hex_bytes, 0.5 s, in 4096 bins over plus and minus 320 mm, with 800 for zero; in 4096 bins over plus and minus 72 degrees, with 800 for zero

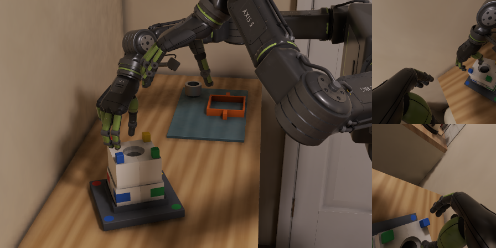R -144 616 1209, -1 100 0, -47 0 -88, 56, tips 15 11 124, 24 82 126, 6 82 126, -10 41 62, -21 39 57. L -13 414 1061, 0 100 0, 99 0 -12, 96, tips 15 12 123, 21 -106 124, 4 -106 125, -13 -107 122, -28 -104 102. Base. Camera 823, 0 43 90, 100 0 0

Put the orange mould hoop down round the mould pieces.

7FC8027C58138048006F880080080080080080080080080080180280F7FC800807800800800800800800000800800800800800800800800800800800800800800800800800800
